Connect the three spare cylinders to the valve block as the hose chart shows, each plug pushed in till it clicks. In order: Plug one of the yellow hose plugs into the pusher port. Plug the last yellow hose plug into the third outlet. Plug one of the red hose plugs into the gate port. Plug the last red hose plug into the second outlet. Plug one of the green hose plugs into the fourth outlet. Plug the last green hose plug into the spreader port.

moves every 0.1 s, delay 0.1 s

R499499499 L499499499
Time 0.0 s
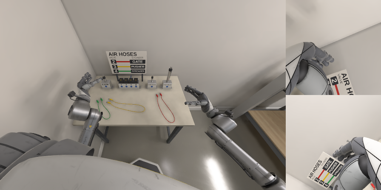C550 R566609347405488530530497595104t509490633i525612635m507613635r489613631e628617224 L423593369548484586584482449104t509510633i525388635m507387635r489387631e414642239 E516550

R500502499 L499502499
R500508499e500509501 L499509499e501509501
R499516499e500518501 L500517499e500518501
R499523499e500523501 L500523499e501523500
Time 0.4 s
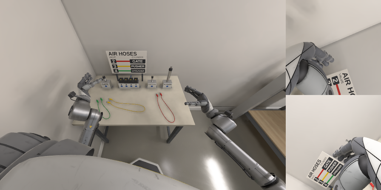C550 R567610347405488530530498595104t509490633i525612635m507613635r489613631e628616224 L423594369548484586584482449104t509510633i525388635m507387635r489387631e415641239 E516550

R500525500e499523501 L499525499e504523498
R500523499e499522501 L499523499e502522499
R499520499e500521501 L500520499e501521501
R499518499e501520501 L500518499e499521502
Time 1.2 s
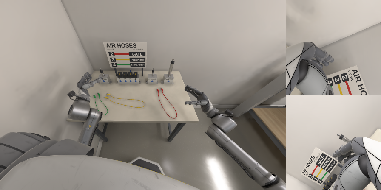C550 R566609347405488530530498595104t509490633i525612635m507613635r489613631e628617224 L423593369548484586584482449104t509510633i525388635m507387635r489387631e414642239 E516550

hold
R500500499
hold
L502503501499500501500
L507510504495501505500e500501505
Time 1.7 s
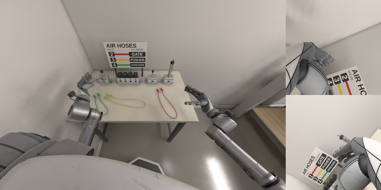C550 R566609347405488530530498595104t509490633i525612635m507613635r489613631e628617224 L424593369548485586584482449104t509510633i525388635m507387635r489387631e414642239 E516550

L514518507490502510500e500502509
L523528509486505514500e501502513
L531536510482508519500e501502516
L539542507479512524500e500501519
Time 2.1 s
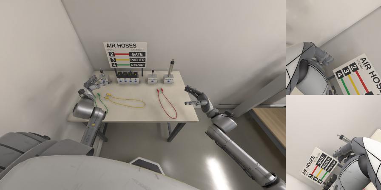C550 R567609347405488530530498595104t509490633i525612635m507613635r489613631e628616224 L432604373553507584584488448104t509510633i525388635m507387635r489387631e415642243 E516550

L545546501477517527500e499501521
L546547493477522528500e498501521
L545543487479525528500e498501521
L540538482482526526500e498500520
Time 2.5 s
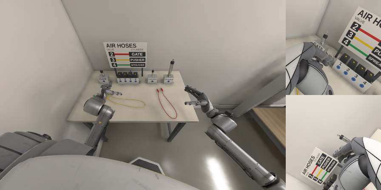C550 R566609347405488530530498595104t509490633i525612635m507613635r489613631e628616224 L451626372560554558570499429104t509510633i525388635m506387635r489387631e416643250 E516550

L532531481485524522500e498499517
L523522483489520517500e499499514
L514513487493514511500e499499510
L506506493496507505500e498500507
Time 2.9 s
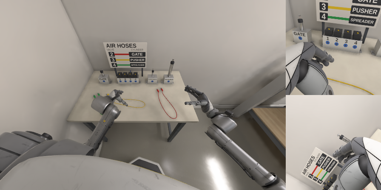C550 R566609347405488530530498595104t509490633i525612635m507613635r489613631e628617224 L463639364554579529546501411104t509510633i525388635m506387635r489387631e416644256 E516550

Le499500504
hold
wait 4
L499498499
hold
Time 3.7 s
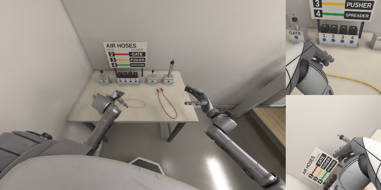C550 R566609347405488530530498595104t509490633i525612635m507613635r489613631e628617224 L465641362552582523540500408104t509510633i525388635m506387635r489387631e415643258 E516550

L499499499
hold
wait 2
R499500500500501499500
R498501502500504497500
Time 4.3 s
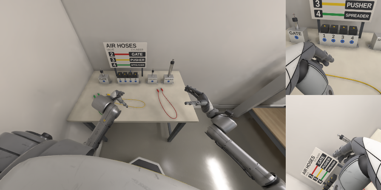C550 R566609347405488530530498595104t509490633i525612635m507613635r489613631e628617224 L465640362552582523540500409104t509510633i525388635m506387635r489387631e415643258 E516550

R497503505500507494500
R498506507499510490500
R500508508498513487500
R503509507496515485500e477520494
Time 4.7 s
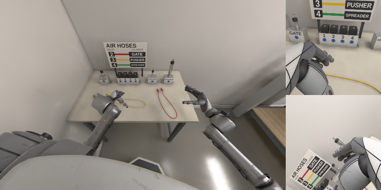C550 R566612350409499541541494591104t509490633i525612635m507613635r489613631e624621223 L465640362552582523540500409104t509510633i525388635m506387635r489387631e415643258 E516550

R508511505494517483500e472523492
R514514500492518481500e467525491
R521517495489519481500e464525489
R525520487485519481500e462523489
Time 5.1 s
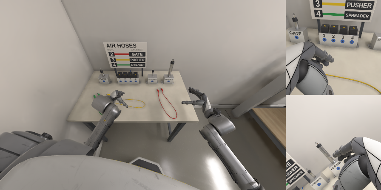C550 R571618353422522559558490581104t509490633i525612635m506613635r489613631e613630219 L465640362552582523540500409104t509510633i525388635m506387635r489387631e415643258 E516550

R527522479483517482500e461521489
R528523472481515484500e461518490
R528523466480513486500e463515491
R524522463480511489500e466512492
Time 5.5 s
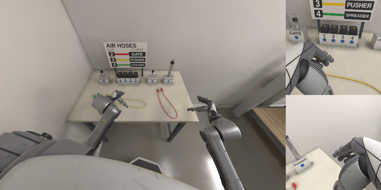C550 R584629345449555566574491566104t509490633i525612635m507613635r489613631e597639214 L465640362552582523540500409104t509510633i525388635m506387635r489387631e416643258 E516550

R520520462481509491500e470510494
R515516466483506494500e476507496
R510512472486504496500e483505498
R505507481491503497500e490503500
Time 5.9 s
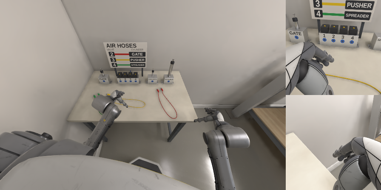C550 R594638329465577554582497557104t509490633i525612635m506613635r489613631e584643210 L465640362552582523540500409104t509510633i525388635m506387635r489387631e416643258 E516550

R502503491e496501501
Re500500502
R500500499499500500500
hold
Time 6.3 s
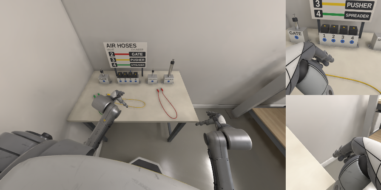C550 R596640324468582548583500555104t509490633i525612635m506613635r489613631e581644209 L465640362552582523540500409104t509510633i525388635m506387635r489387631e416643258 E516550

hold
B500500503
B500498509
B501497518
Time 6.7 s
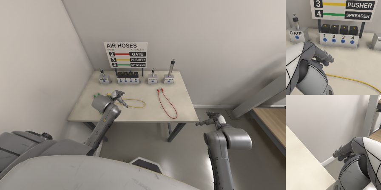C550 R595641324468582548583500555104t509490633i525612635m506613635r489613631e581644209 L465640362552582523540500409104t509510633i525388635m507387635r489387631e416643258 E516550

B502495528
R500499500 B502494538
B502493546
B502491553
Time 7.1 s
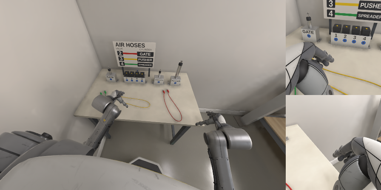C550 R595640324468582548583500555104t509490633i525612635m506613635r489613631e580644208 L465640362552582523540500409104t509510633i525388635m507387635r489387631e416643259 E516550

B503490560
B503489567
B504489572
B504488576
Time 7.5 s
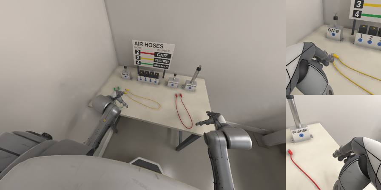C550 R595640324468582548583500555104t509490633i525612635m506613635r489613631e580644207 L465640362552582523540500409104t509510633i525388635m507387635r489387631e416643260 E516550

B504487579
B504487580
B504487581
B504487581
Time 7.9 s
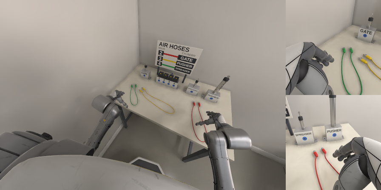C550 R595640324468582548583500555104t509490633i525612635m506613635r489613631e580644207 L465640362552582523540500408104t509510633i525388635m507387635r489387631e416643261 E516550

B504487579
B504488576
B504488572
B504489568
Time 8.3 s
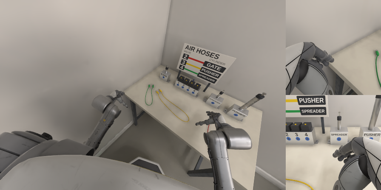C550 R595640324468582548583500555104t509490633i525612635m506613635r489613631e580644207 L465640362552582523540500408104t509510633i525388635m506387635r489387631e416643260 E516550

B503490562
B502491555
B502492547
B502494538
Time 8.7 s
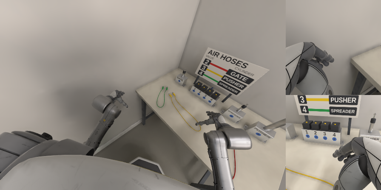C550 R595640324468582548583500555104t509490633i525612635m506613635r489613631e580644208 L465640362552582523540500409104t509510633i525388635m506387635r489387631e416643259 E516550

B501495529
B501496521
B501498511
hold
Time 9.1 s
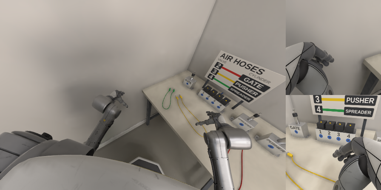C550 R595640324468582548583500555104t509490633i525612635m506613635r489613631e581644209 L465640362552582523540500409104t509510633i525388635m506387635r489387631e416643258 E516550

hold
E498500
E483500
E455501
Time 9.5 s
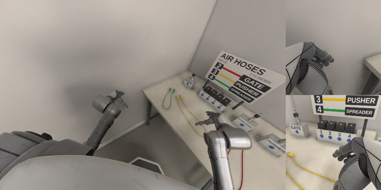C550 R595640325468582548583500556104t509490633i525612635m506613635r489613631e581644210 L464640362552582523541500409104t509510633i525388635m507387635r489387631e416643258 E516550

E420501
E390502
E370502
E365503
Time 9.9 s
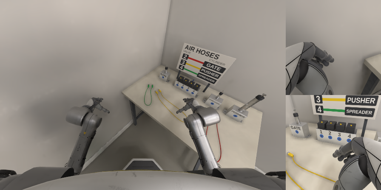C550 R559640352454582534559500580104t509490633i525612635m506613635r489613631e585644240 L423640343541582540569500428104t509510633i525388635m507387635r489387631e413643228 E496550

E375502
E399502
E433501
hold
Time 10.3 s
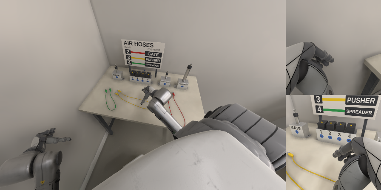C550 R498640366443582509516500599104t509490633i525612635m506613635r489613631e573643278 L382640296519582554595500468104t509510633i525388635m506387635r489387631e425643189 E469550

hold
hold
hold
hold
hold
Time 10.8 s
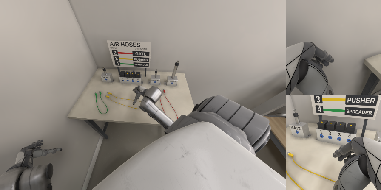C550 R482640365443582502504500600104t509490633i525612635m506613635r489613631e567643287 L375640281512582556598500480104t509510633i525388635m506387635r489387631e431643181 E462551

hold
Ri499500500m500497500
Ri497500500m499479497r499486501
Ri494500500m499449481r499458493
Ri493500500m500442455r500435464
Rm501461452r501449445
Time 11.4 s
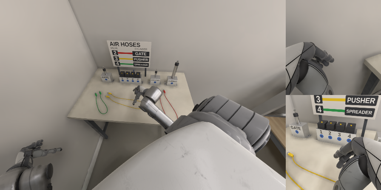C550 R482640365443582502504500600093t509490633i522612635m506586631r488594632e567643287 L375640281512582556598500480104t509510633i525388635m506387635r489387631e431643181 E462551

Rm501486467r502476454
hold
Rm500499496r501499493
Rt500503501i499499500r500500495
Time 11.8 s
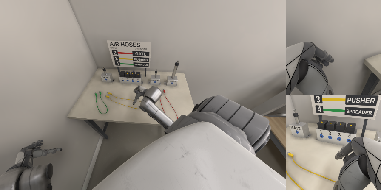C550 R482640365443582502504500600073t509490633i517611635m506547582r489543576e567643287 L375640281512582556598500480104t509510633i525388635m506387635r489387631e431643181 E462551

R497500501t501506501i499496501
R491501504499501500500t502509500i500493500
R479504510498503500500t502510500i500493500
R468506516498505500500t501510500i500493499
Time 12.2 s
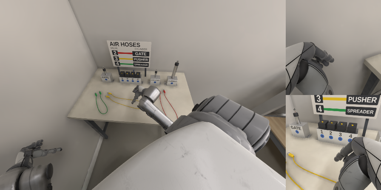C550 R479641367443582502505501600061t510498634i516603636m506547581r489543571e565644288 L375640281512582556598500480104t509510633i525388635m507387635r489387631e431643181 E462551

R462508519497506500500t502510498i500492499e462502522
R460508519496507501500t502510495i500491496e470497530
R461507519496508501500t502510491i500490492e472494531
R462507519496508501500t503510490i500491490e472492531
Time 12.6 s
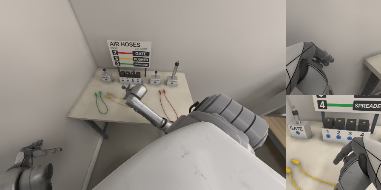C551 R463645375442582503514507599042t512512631i516591633m506547581r489543571e551644298 L376640281512582556598500480104t509510633i525388635m506387635r489387631e432643181 E462551

R462509519496508502500t502510493i500491492e468493525
R462511519496508502500t502509497i501491496e471491526
R463512518496507501500i501490498e472489525
R464515518496506501500t501504500i501494500e476486527
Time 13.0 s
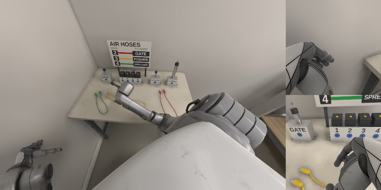C551 R446649384441581504525514596023t515524622i517579624m506547581r489543571e538641310 L376640281512582556598500480104t509510633i525388635m506387635r489387631e432643180 E462551

R469515515497505502500i500495500e480488523
R476513512499504502500t500503500i500496500e482492513
R484510508500502501500t500503500
R491506505t501504500
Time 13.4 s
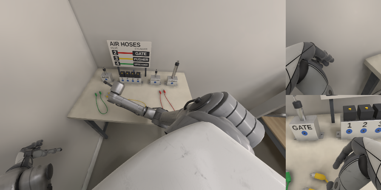C551 R433656390440580505531518593017t516527622i518572624m506547580r489543571e528636318 L376640281512582556598500480104t509510633i525388635m507387635r489387631e432643180 E462551

R496503502t500504499i501496499m500500499r500500499
Rt500501500i500499500m500501500r500501500
hold
Rt500501500r500500501
Rt500501500
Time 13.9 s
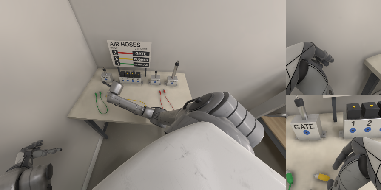C551 R431657391440580505532518593013t516531622i518571624m507547580r489543572e526635319 L376640281512582556598500480104t509510633i525388635m506387635r489387631e432643180 E462551

hold
hold
R501498499
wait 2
R497501501e498497505
R493503503e497494510
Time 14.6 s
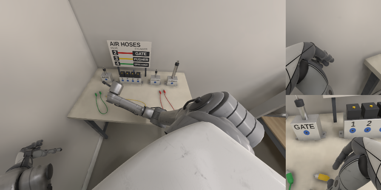C551 R431657391440580505532518593012t516531622i518571624m507547580r489543572e526635319 L376640281512582556598500480104t509510633i525388635m506387635r489387631e432643180 E462551

R489505505e496491514
R487508506e492492512
R488510505
R492511503499499500500
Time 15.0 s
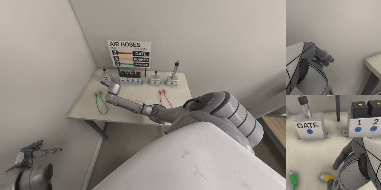C551 R426660393440580505532518593012t516531622i518571624m507547580r489543572e524632323 L376640281512582556598500480104t509510633i525388635m507387635r489387631e432643180 E462551

R496510502
R499509500
R501506499
R501503499
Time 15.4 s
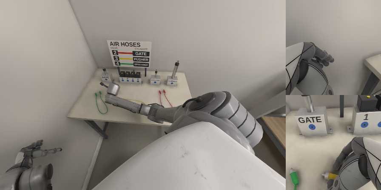C551 R424665394440580504531518593012t516531622i518571624m507547580r489543572e522632324 L376640281512582556598500480104t509510633i525388635m506387635r489387631e432643180 E462551

hold
R501500500
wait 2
R501501499t500501500i500499500
R501503499t501505500i501495500
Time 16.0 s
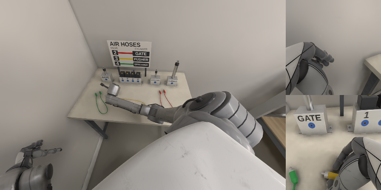C551 R424666395440580504531518593012t516531622i518571623m507547580r489543572e522632323 L376640281512582556598500480104t509510633i525388635m506387635r489387631e432643180 E462551

hold
Rt501505500i500496501
Rt501505500i500496501
Ri500496501
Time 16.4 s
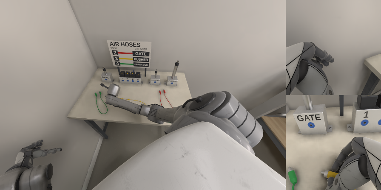C550 R424666395440580504531518593005t517535622i519565623m507547580r489543572e522632323 L376640281512582556598500480104t509510633i525388635m506387635r489387631e432643180 E462551

Rt500499500i500496500
Rt501509497i501492496m500500499r500500498
Rt502519492i503484490m500500496r500500497
Rt503527488i504479486r500500497
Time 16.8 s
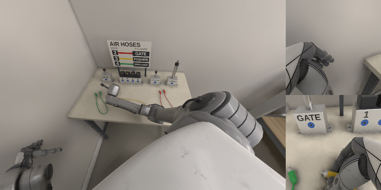C550 R424666395440580504531518593002t517537622i519562623m507547580r489543571e522632323 L376640281512582556598500480104t509510633i525388635m506387635r489387631e432643180 E462551

Rt503525489m500500497r500500497
Rt503525489i504478487m500500497r500500497
R500500500t503524489m500500497r500500497
R500496499t503524489m500500497r500500497
